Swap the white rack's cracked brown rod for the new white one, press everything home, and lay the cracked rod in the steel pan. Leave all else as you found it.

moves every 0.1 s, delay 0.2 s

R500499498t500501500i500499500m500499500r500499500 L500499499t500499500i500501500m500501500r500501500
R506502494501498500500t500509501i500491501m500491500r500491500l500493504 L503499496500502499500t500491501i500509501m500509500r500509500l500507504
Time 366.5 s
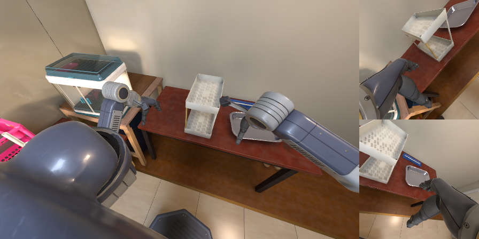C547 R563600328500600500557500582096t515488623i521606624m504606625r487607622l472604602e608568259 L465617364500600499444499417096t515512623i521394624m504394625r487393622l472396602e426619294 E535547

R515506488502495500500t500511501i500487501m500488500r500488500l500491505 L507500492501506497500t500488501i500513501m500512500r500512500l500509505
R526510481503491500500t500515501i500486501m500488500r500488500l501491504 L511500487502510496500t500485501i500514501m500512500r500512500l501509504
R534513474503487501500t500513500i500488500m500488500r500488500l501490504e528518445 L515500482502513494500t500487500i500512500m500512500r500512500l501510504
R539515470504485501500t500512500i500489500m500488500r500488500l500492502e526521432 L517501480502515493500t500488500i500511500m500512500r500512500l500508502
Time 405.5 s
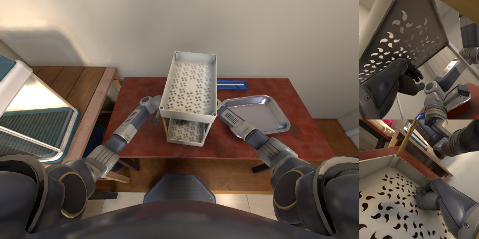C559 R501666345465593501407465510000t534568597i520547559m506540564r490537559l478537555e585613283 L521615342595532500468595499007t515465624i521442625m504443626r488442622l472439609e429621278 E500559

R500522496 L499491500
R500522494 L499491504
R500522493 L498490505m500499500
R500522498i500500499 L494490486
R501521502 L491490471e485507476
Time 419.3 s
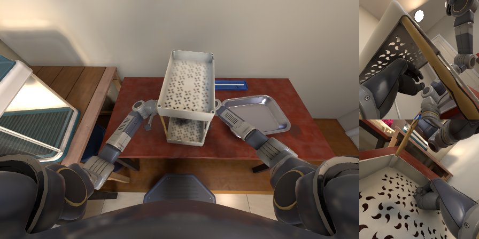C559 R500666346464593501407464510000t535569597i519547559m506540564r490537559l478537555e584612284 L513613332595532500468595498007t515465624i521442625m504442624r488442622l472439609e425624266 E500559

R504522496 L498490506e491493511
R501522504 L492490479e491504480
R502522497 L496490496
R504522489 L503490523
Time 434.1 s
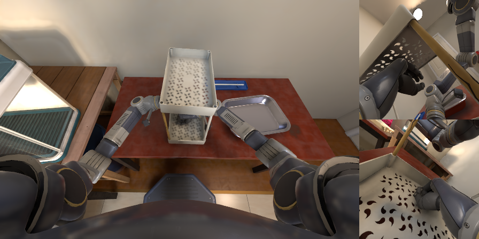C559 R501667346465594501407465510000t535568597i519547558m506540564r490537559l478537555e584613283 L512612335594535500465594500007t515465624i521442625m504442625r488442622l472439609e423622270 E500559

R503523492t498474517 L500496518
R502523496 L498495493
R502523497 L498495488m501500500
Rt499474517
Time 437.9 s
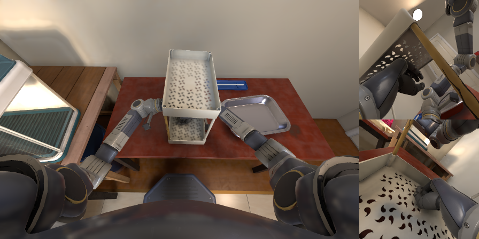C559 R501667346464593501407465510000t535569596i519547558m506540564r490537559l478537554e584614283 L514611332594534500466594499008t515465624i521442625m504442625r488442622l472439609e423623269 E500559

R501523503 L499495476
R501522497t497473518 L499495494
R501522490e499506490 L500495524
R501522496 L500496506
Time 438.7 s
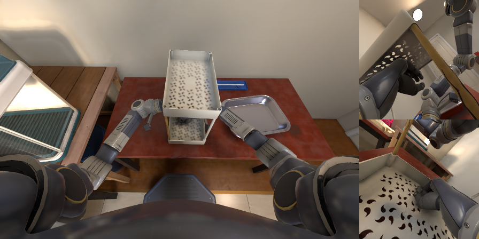C559 R501667346464593501407465510000t535569597i519547558m506540564r490537559l478537555e584613283 L514611331594534500466594499008t515465624i521442625m504442625r488442622l472439609e423623269 E500559

R501523503i500501500 L499495477e496506478
R501522497 L499496494m500501500e495499497
R501522490t496473518 L500495523e494487528
R501523496 L500496506e494495510
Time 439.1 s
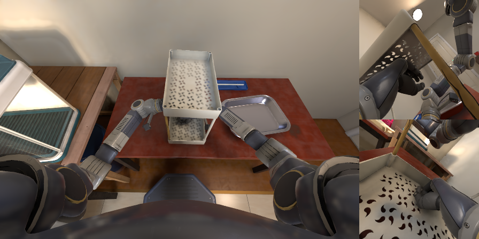C559 R501667346465593501407465510000t535569597i519547558m506540564r490537559l478537554e584613283 L514611331594534500466594499008t515465624i521442625m504442625r488442622l472439609e423623269 E500559

R501523503t498472518 L499496477e497507479
R501523497 L499496494e495499497
R502522490 L501495524
R501523496t496472518 L500496506m500499501
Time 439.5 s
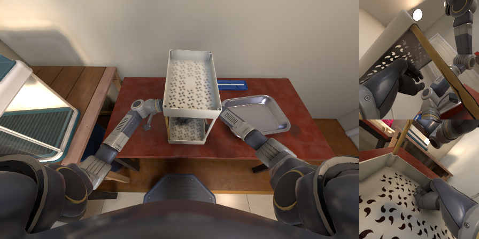C559 R501667346464593501407465510000t535569597i519547558m506540564r490537559l478537555e584613283 L514611331594534500466594499007t515465624i521442625m504443625r488442622l472439609e423623269 E500559

R501523503t498472518 L498495477
R501523497 L499496494e494499498
R502523491 L501495524e491486530
R502523496 L500496506m500500499e493494510
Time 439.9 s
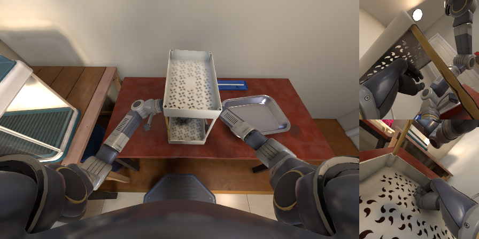C559 R501667346464593501407465510000t535569597i519547558m506540564r490537559l478537555e584613283 L514611331594534500466594499008t515465624i521442625m504442626r488442622l472439609e424623268 E500559

R501523503 L498496477e497506478
R501523497 L499496494e495499497
R502523490 L501495524e494487529
R502523496 L500496506e494495510
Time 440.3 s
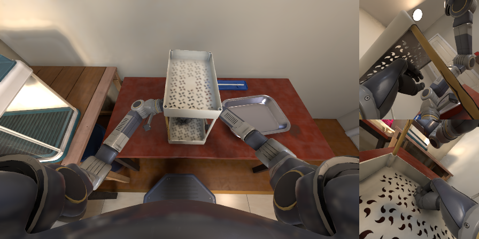C559 R501667346465594501407465510000t535569597i519547558m506540564r490537559l478537555e584613283 L514611331594534500466594499007t515465624i521442625m504442625r488442622l472439609e423623268 E500559

R501523503 L498496477
R502523497 L499496494
R502523491 L501495524
R502523497 L500496506e493494510
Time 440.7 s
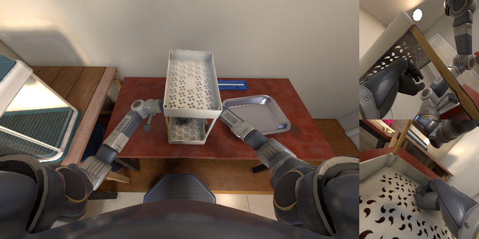C559 R501667346465594501407465510000t535569597i519547558m506540564r490537559l478537555e584613283 L514611331594534500466594499008t515465624i521442625m504442625r488442622l472439609e424623268 E500559

R501523503 L499496477e495505479
R502523497 L500496494e495499498
R502523490 L501495524e494487528
R502523496 L500496506e494494510
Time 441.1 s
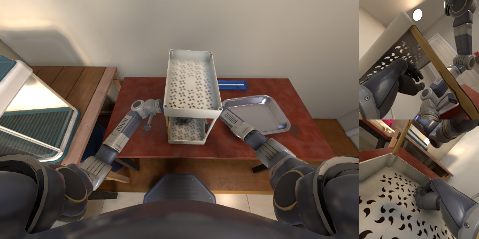C559 R501667346465594501407465510000t535569597i519547558m506540564r490537559l478537555e584614283 L514611330594534500466594499008t515465624i521442625m504442625r488442622l472439609e423623268 E500559

R501523503 L499496477
R502523497 L499496494
R502523490t496473517i501500500 L501495525
R502523493 L501495518m500500501
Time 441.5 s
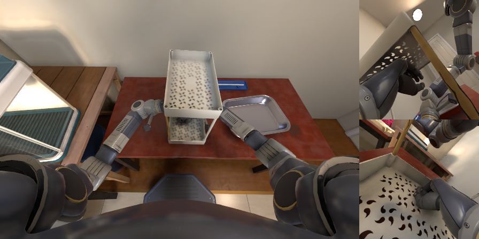C559 R501667346465594501407465510000t535569597i519547558m506540564r490537559l478537554e584614283 L514611330594534500466594499008t515465624i521442625m504442625r488442622l472439609e424623268 E500559

R502523498 L500495493
L499495488e493500492
Rt498473517
hold
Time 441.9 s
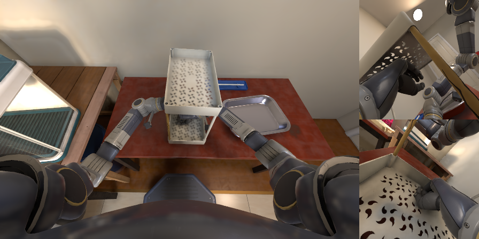C559 R501667345465594501407465510000t534569597i520547558m506540564r490537559l478537554e584614282 L515611333594534500466594500008t515465624i521442625m504442626r488442622l472439609e424623269 E500559

Lm500500499
R502523497i500500501
hold
R502523495 L501495506
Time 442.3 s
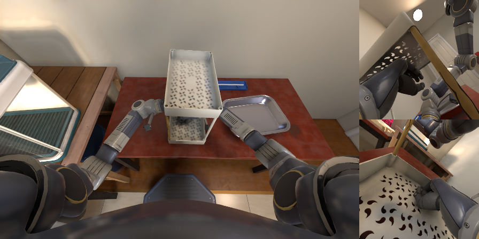C559 R501667345465594502407465510000t534569597i520547558m506540564r490537559l478537555e584614282 L515611333594534499466594500007t515465624i521442625m504442625r488442622l472439609e424623269 E500559

R502523494 L502495509
R502523499 L501496491
R501523503 L500495475
R502522496e497504497 L501495498e493497504
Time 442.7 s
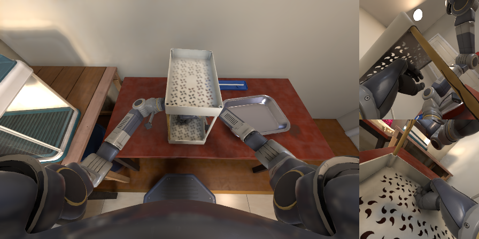C559 R501667345465593501407465510000t534569597i520547558m506540564r490537559l478537555e584614282 L515611332594533499467594500008t515465624i521442625m504442625r488442622l472439609e424623269 E500559

R502522490t496474517 L503495525e490486533
R502522496 L502495505e492494511
R501523503 L500495476
R501523497 L500495495
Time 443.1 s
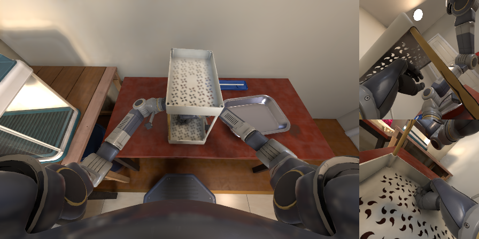C559 R501667345465593501407465510000t534569597i520547559m506540564r490537559l478537554e585613282 L516611333594534499466594500008t515465624i521442625m504442625r488442622l472439609e424622270 E500559

R502522490t496475516i500500501 L501494524
R501523496t496475516 L500495506e492493511
R501523503 L499496477e494504480
R501522497 L500496494
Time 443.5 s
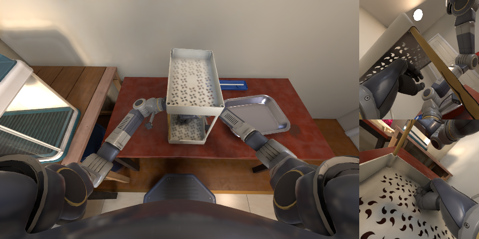C559 R501667345465593501407465510000t534569597i520547559m506540564r490537559l478537555e585613282 L516610333594534499466594500008t515465624i521442625m504442625r488442622l472439609e424623270 E500559

R502522491 L501496523
R502522496 L500496506
R501523503 L499496478e496505480
R501523497t497476516 L501496495e493498500
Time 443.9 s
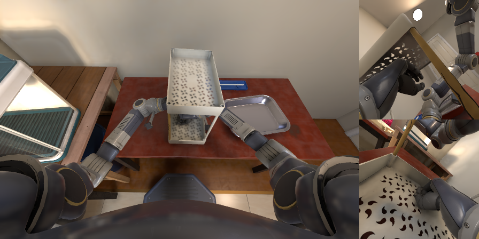C559 R501667345465594501407465510000t534569597i520547559m506540564r490537559l478537554e585614282 L516610333594534499466594500008t515465624i521442625m504442625r488442622l472439609e424623270 E500559

R502522491 L502496523e493487530
R502522496 L500496506e494494510
R501523503 L499496478m500501501
R501523497 L500496495
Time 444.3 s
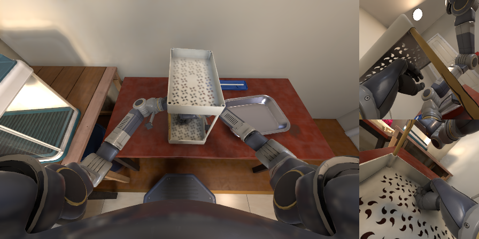C559 R501667345465594501407465510000t534568597i520547559m506540564r490537559l478537554e585614282 L516610333594534499466594500008t515465624i521442625m504442625r488442622l472439609e424622270 E500559

R502522491t495477516 L501496523
R501522496 L500496506e493494510
R501523503t497477516 L499496477m500500499e495505480
R501523497 L500496494
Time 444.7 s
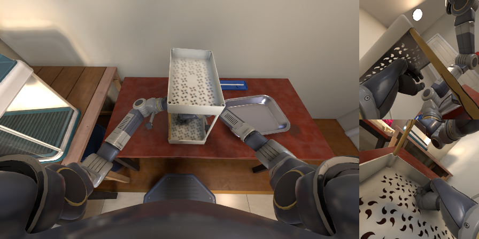C559 R501667345465594501407465510000t534568597i520547559m506540564r490537559l478537554e585614282 L516610333594534499466594500007t515465624i521442625m504443626r488442622l472439609e424623270 E500559

R501522491 L501495523
R501522497t496478516 L500496507m500499500
R501523503t497478516i500501500 L499496478e496505480
R501523497 L500496495e493498500
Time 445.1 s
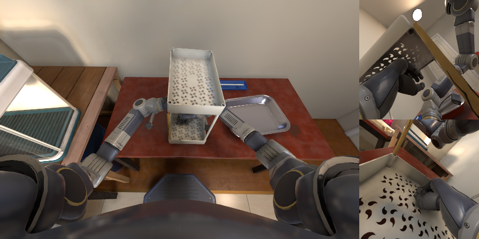C559 R501667345465594501407465510000t534568597i520547559m506540564r490537559l478537554e584614282 L516610333594534499466594500007t515465624i521442625m504442625r488442622l472439609e424623270 E500559

R501522491 L501496523e493487529
R501522497 L500496506e494494510
R500523503t497478516 L499496478
R500522497 L500496495
